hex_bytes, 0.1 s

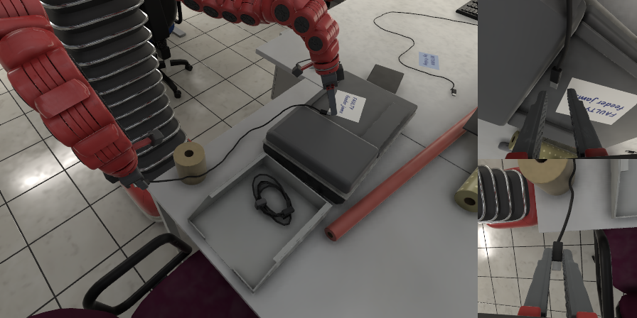R -224 580 366, -2 96 28, 54 25 -81, 14. L 307 591 652, 36 92 -14, 9 11 99, 27. Camera 730, 2 80 60, 100 -2 0

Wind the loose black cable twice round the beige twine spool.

800800800800800800FFA81180882E800800800A98
